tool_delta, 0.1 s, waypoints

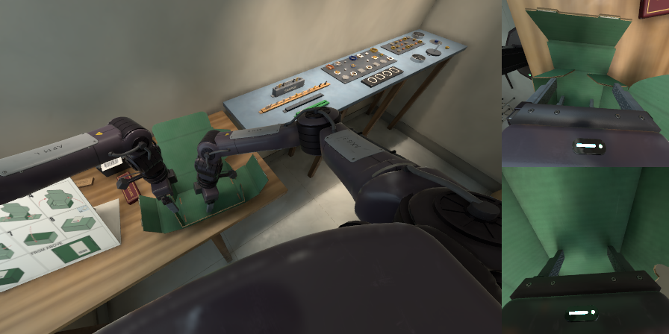R -177 680 316, -24 97 -11, 42 0 -91, 83. L -278 600 294, 2 100 -5, -42 6 91, 108. Base. Camera 697, 0 82 57, 100 0 0

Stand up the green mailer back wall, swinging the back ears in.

R504501513499500499501 L501489506504500501499 B500500500
